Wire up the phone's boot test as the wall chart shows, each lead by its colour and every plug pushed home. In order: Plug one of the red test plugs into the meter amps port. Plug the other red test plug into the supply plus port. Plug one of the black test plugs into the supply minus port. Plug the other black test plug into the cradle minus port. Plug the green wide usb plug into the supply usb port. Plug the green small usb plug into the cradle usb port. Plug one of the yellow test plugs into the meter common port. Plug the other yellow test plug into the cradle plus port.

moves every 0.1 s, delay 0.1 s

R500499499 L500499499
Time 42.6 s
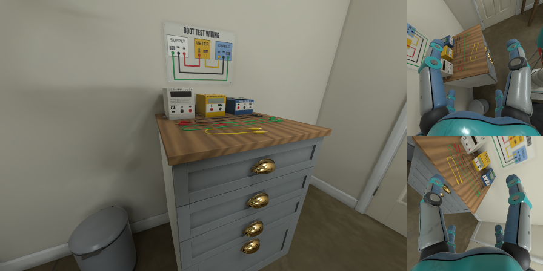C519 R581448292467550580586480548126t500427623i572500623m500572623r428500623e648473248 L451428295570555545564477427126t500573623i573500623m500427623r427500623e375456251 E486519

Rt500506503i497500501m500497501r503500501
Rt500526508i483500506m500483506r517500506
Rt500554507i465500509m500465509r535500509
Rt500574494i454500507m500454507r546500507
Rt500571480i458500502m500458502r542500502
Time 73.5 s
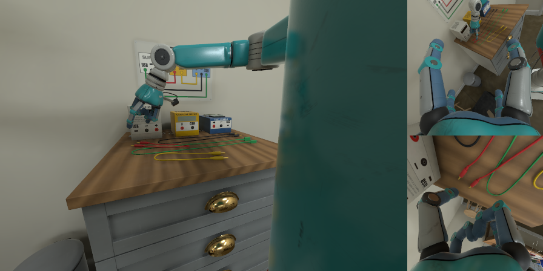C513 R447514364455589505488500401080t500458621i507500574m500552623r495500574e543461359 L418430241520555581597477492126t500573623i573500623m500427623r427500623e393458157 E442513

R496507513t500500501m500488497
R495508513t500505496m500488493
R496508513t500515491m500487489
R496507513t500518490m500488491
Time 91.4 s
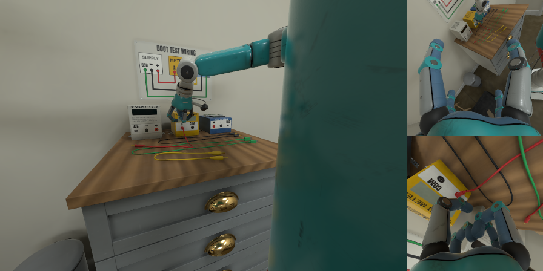C513 R471515390472587541418500443016t500485611i505500574m500515611r494500574e556459357 L418430241520555581597477492126t500573623i573500623m500427623r427500623e393458157 E442513

R464501477499471498500r416500539
R464501477499471498500r412500536
R464503477499470499500r413500537
R466505478499471499500r416500539
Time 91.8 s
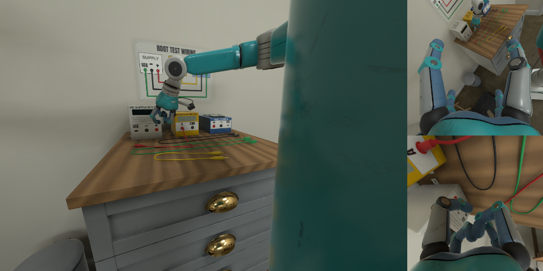C513 R454516380459588524450500414016t500485611i505500574m500515611r494500574e547461359 L418430241520555581597477492126t500573623i573500623m500427623r427500623e393458157 E442513

R470509480499475499500r412500536
R476512484500480499500r415500538
R483512488500485499500r418500541
R489510492500490500500r412500536
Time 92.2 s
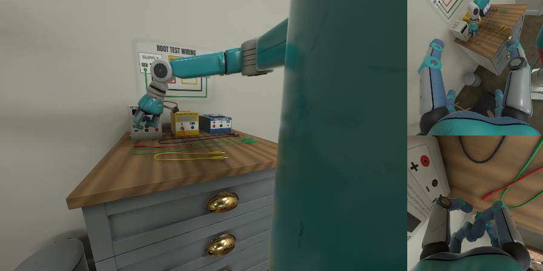C513 R442521371455589508482500402016t500485611i505500574m500515611r494500574e537466359 L418430241520555581597477492126t500573623i573500623m500427623r427500623e393458157 E442513

R495506496500495500500r416500539
R499501498r412500536
Rr413500537
Rr416500539
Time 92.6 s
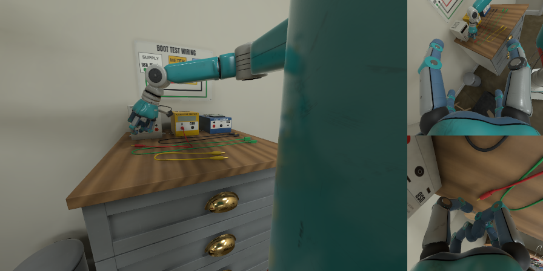C513 R440524370455589505489500401016t500485611i505500574m500515611r494500574e535467359 L418430241520555581597477492126t500573623i573500623m500427623r427500623e393458157 E442513

R501499500i585500539r412500536
R502503499r415500538
R504509498500499500500i589500535r418500541
R506515496501498500500r412500536
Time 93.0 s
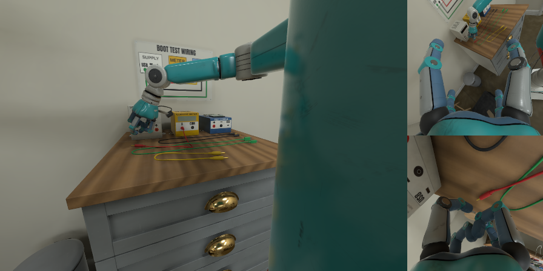C513 R440525369455589504489500401016t500485611i505500574m500515611r494500574e536468359 L418430241520555581597477492126t500573623i573500623m500427623r427500623e393458157 E442513

R506519496501498500500r416500539
R505519496500498500500r412500536e502504500
R503517497r413500537
R502512499r416500539
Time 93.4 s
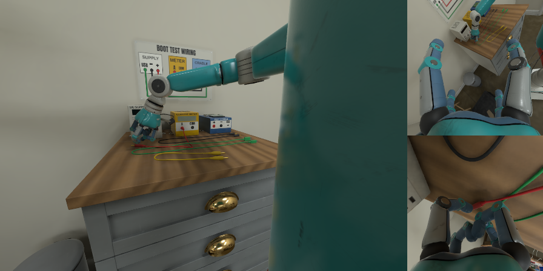C513 R442533368455589504492500400016t500485611i505500574m500515611r494500574e537470359 L418430241520555581597477492126t500573623i573500623m500427623r427500623e393458157 E442513

R502508499r412500536
Rr415500538
Rr418500541
R500499500t500498500i591500534m500499500r410500534
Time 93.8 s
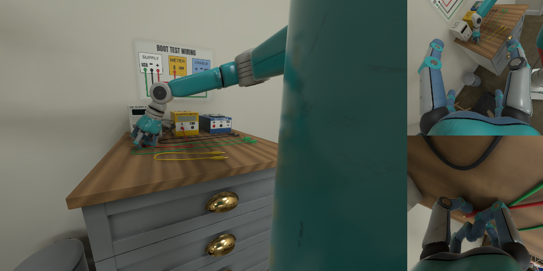C513 R442536368455589504492500400016t500486611i505500574m500515611r494500574e537471359 L418430241520555581597477492126t500573623i573500623m500427623r427500623e393458157 E442513

Rt500501499i588500537m500496498r413500537
Ri585500539m500495498r416500539
Rt500504497i582500541m500492495r419500541
Rt500507495i579500543m500489493r422500543
Rt500510493i575500545m500486489r425500545
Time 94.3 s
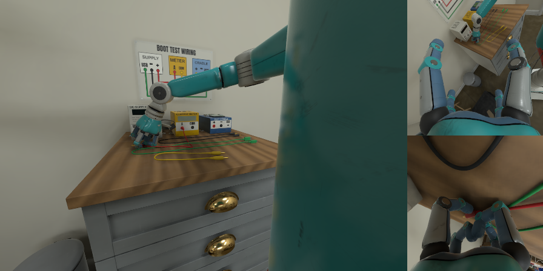C513 R442537368455589503492500400008t500487609i506500574m500509608r494500574e537471359 L418430241520555581597477492126t500573623i573500623m500427623r427500623e393458157 E442513

Rt500510494i573500546m500486490r427500546
Rt500511493i571500547m500485489r428500547
Ri570500547r428500547
Rt500512492i569500547m500484488r429500547
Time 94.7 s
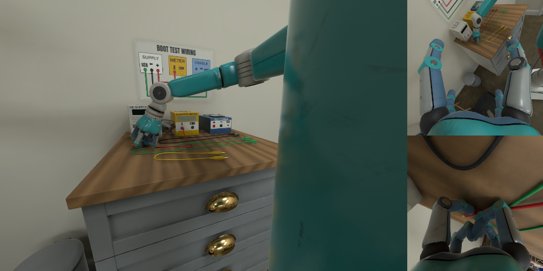C513 R442536368455589504492500400007t500488610i507500574m500508608r495500574e537471359 L418430241520555581597477492126t500573623i573500623m500427623r427500623e393458157 E442513

R500500499r429500548
Rt500513490m500484487
R500501499500499500500t500514488m500481484
Rt500515487m500480482
Rt500516487m500479481
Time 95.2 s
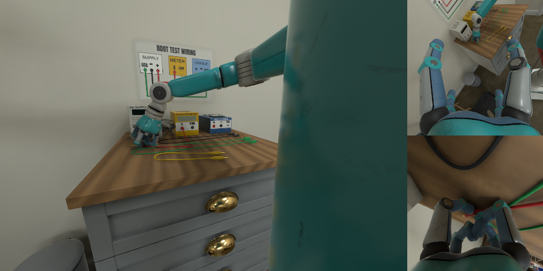C513 R442536368455589503493500400007t500488611i507500574m500508609r495500574e537471359 L418430241520555581597477492126t500573623i573500623m500427623r427500623e393458157 E442513

Rt500516486i568500547
R500497499m500478480
R500492499
R501481500500503500500
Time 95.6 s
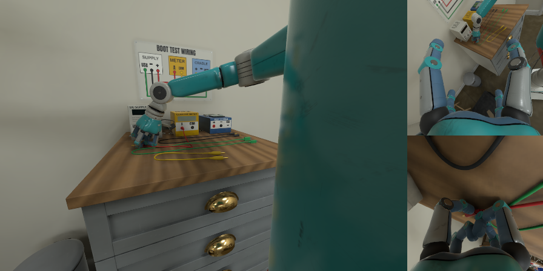C513 R442536368455589503493500400006t500489611i507500574m500508610r495500574e537471359 L418430241520555581597477492126t500573623i573500623m500427623r427500623e393458157 E442513

R503471501500507501500
R507470504500514501500t500516485m500477478
R510475507500522500500
R512482509500528500500t500518484m500478479
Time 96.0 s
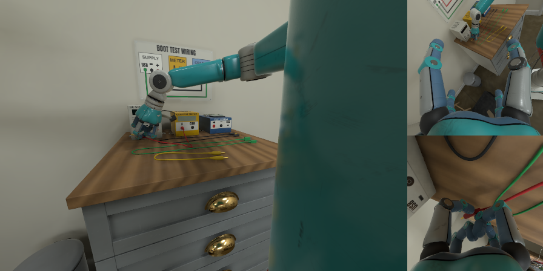C513 R444525369455589510477500403005t500489612i507500574m500507610r495500574e540465359 L418430241520555581597477492126t500573623i573500623m500427623r427500623e393458157 E442513

R512488510500530500500
R513494511500531501500
R513499511500531501500e496495499
R512504512500531500500
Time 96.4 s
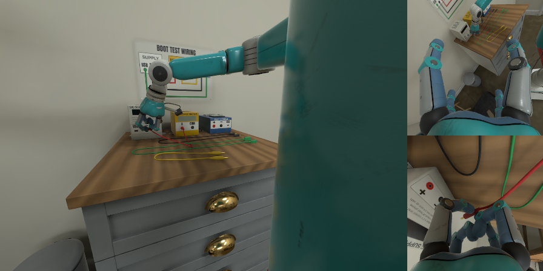C513 R449522374464589529437500422005t500489612i507500574m500507610r495500574e540463359 L418430241520555581597477492126t500573623i573500623m500427623r427500623e393458157 E442513

R509506513500530500500
R504508517500526500500
R498510520500520500500
R496510519500514500500
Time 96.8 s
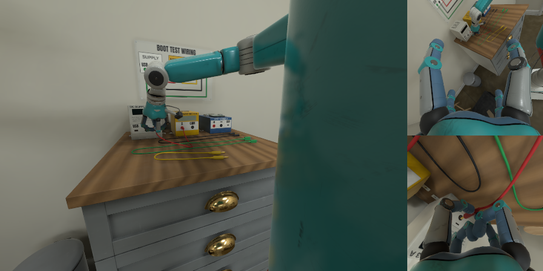C513 R452525382479589541411500454005t500490612i507500574m500508610r495500574e534465359 L418430241520555581597477492126t500573623i573500623m500427623r427500623e393458157 E442513

R496508514500509500500
R498503508500505501500
hold
R501498500
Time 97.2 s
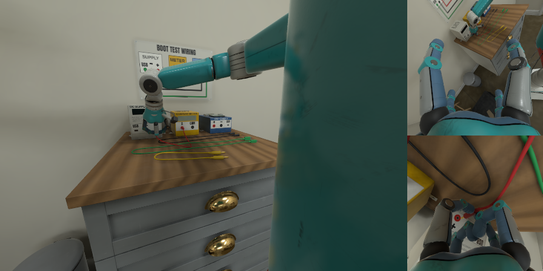C513 R451528387484589543406500465005t500489613i507500574m500508611r495500574e531467358 L418430241520555581597477492126t500573623i573500623m500427623r427500623e393458157 E442513

hold
hold
R501497501497500498500
R501495502492500496500
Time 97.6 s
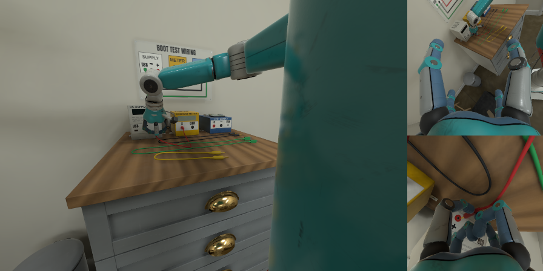C513 R451528387484589543406500465005t500489613i507500574m500508611r495500574e530466358 L418430241520555581597477492126t500573623i573500623m500427623r427500623e393458157 E442513

R501493503490499496500t500518482
R502494503491499497500
R501495503492499497500
R499497503
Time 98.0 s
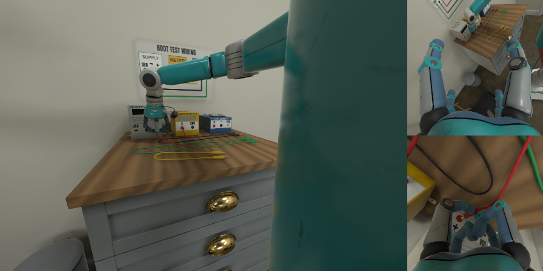C513 R451526388489595530407500464005t500490613i507500574m500508611r495500574e527466358 L418430241520555581597477492126t500573623i573500623m500427623r427500623e393458157 E442513

R498499503
R499500503
R499500503
R498500503
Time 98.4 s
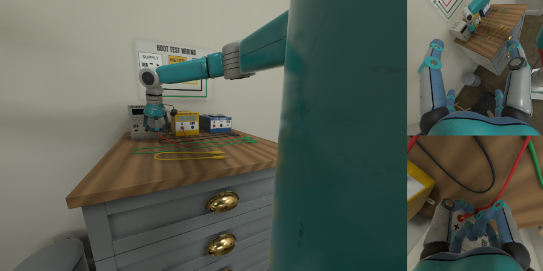C513 R450526390490596528407500463005t500489613i507500574m500508611r495500574e526467357 L418430241520555581597477492126t500573623i573500623m500427623r427500623e393458157 E442513

R498500503
R499499504
R500499504
R499499505
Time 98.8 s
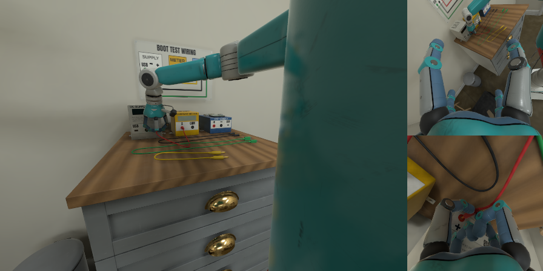C513 R449527392490596528407500463005t500490613i507500574m500508611r495500574e524468357 L418430241520555581597477492126t500573623i573500623m500427623r427500623e393458157 E442513

R499499505
R501499500
hold
hold
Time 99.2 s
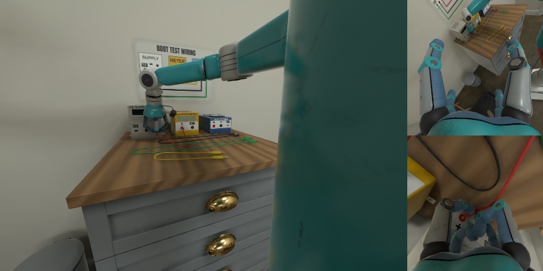C513 R449527392489595528407500463005t500490613i507500574m500508611r495500574e524468357 L418430241520555581597477492126t500573623i573500623m500427623r427500623e393458157 E442513

hold
R500498500
hold
Rr454500552
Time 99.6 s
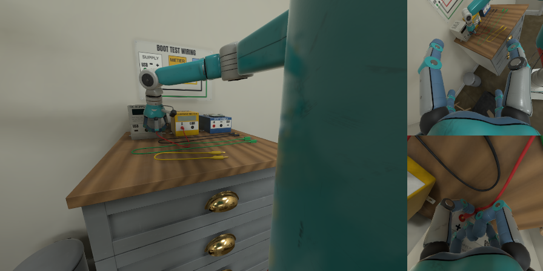C513 R449527392490596528407500463005t500489613i507500574m500508611r495500574e524468357 L418430241520555581597477492126t500573623i573500623m500427623r427500623e393458157 E442513

Rr497500535
Rr510500500
Rr510500496
Rr510500496
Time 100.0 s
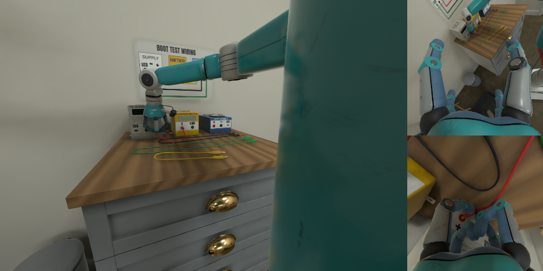C513 R449527392490596528407500463005t500490613i511500574m500508611r499500573e524468357 L418430241520555581597477492126t500573623i573500623m500427623r427500623e393458157 E442513

Ri564500549r510500496
hold
hold
hold
hold
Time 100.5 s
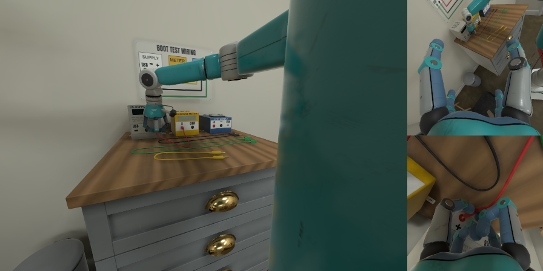C513 R449527392490596528407500463005t500489612i513500573m500508611r501500572e524468357 L418430241520555581597477492126t500573623i573500623m500427623r427500623e393458157 E442513

R501498501505500502500
R501498502510500504500
R501498502513500505500
R500498502513500505500
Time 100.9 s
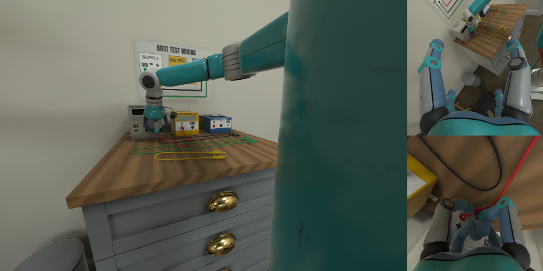C513 R449527392485591539407501463005t500490612i513500573m500508611r501500572e527467358 L418430241520555581597477492126t500573623i573500623m500427623r427500623e393458157 E442513

R500498502513500505500
R500498503511500505500
R499497503
R499497504500500500500
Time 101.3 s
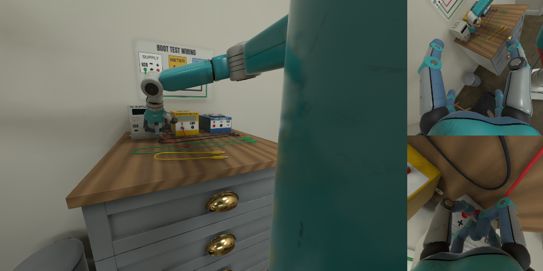C513 R449527393480584551407500463005t500490612i513500573m500509612r501500572e530467358 L418430241520555581597477492126t500573623i573500623m500427623r427500623e393458157 E442513

R499497506498500499500
R498498507
R498498508
R498498509
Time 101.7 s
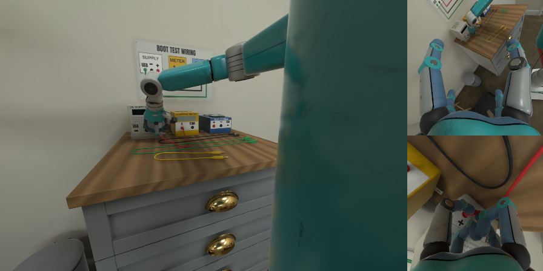C513 R448527394481585549407501463006t500490611i513500573m500509612r501500572e529468359 L418430241520555581597477492126t500573623i573500623m500427623r427500623e393458157 E442513

R498499510
R498499509
R498498509
R497498511
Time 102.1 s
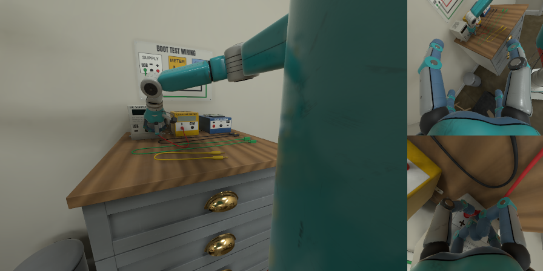C513 R448527395481585549407501463005t500490611i513500573m500509612r501500572e528468359 L418430241520555581597477492126t500573623i573500623m500427623r427500623e393458158 E442513

hold
hold
R498498507
R499497504
R501497502
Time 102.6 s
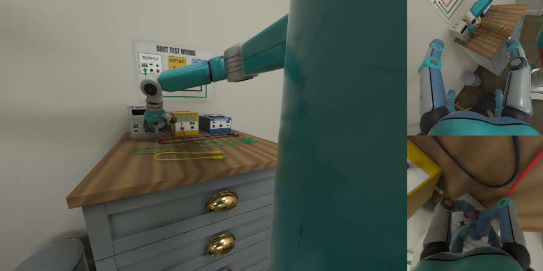C513 R448527395481585549407501463006t500489611i513500573m500508611r501500572e528468358 L418430241520555581597477492126t500573623i573500623m500427623r427500623e393458157 E442513

R501497500
R501496498
R502497497
hold
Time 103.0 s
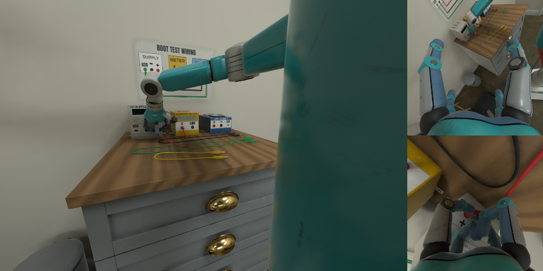C513 R448527395481585549407501463005t500490612i513500573m500509612r501500572e529468358 L418430241520555581597477492126t500573623i573500623m500427623r427500623e393458157 E442513

hold
hold
Rt500494499i578500540m500502497r495500536
Rt500493499i579500539m500508498r446500554
Rt500492500i578500539m500509498r409500541
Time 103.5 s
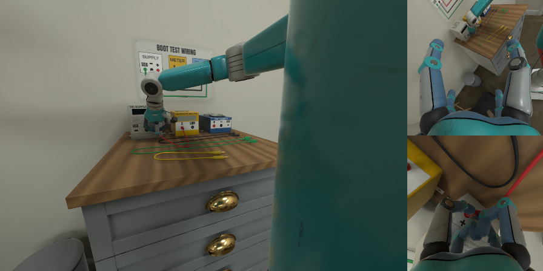C513 R448527395481585549407500463009t500487610i514500573m500510610r502500573e529468358 L418430241520555581597477492126t500573623i573500623m500427623r427500623e393458157 E442513

R501498499t500496501i580500537m500508501r408500540
R501498499t500500501i576500541m500502501
R502498498t500502500i578500539m500499501
R503496495i582500537r409500539
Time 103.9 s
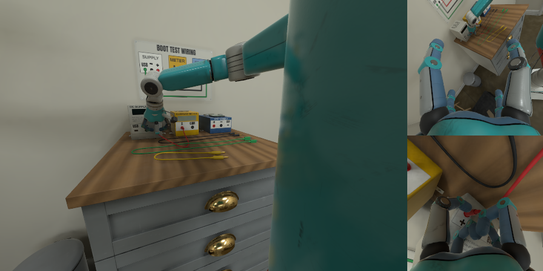C513 R448527394481585549407500463019t500484611i511500574m500517610r499500574e530468358 L418430241520555581597477492126t500573623i573500623m500427623r427500623e393458157 E442513

R503493493i581500539
R503488491i581500540
R504484490i586500536
R506480488498501500500i583500538
